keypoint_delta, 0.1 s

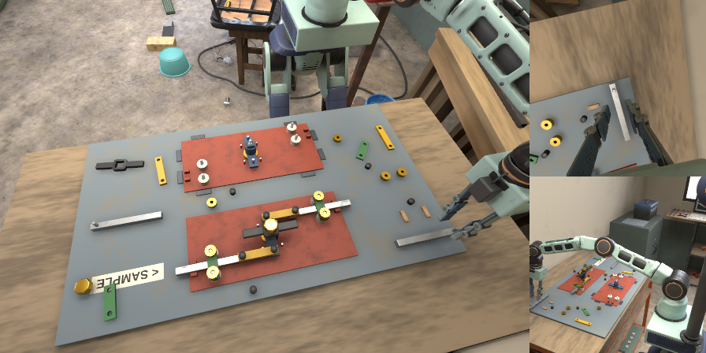R 431 534 211, 2 100 -9, 21 -10 -97, 35. Base. Camera 615, 2 85 52, 100 -2 0

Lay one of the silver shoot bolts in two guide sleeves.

R501503498501500498501499499 B500500500
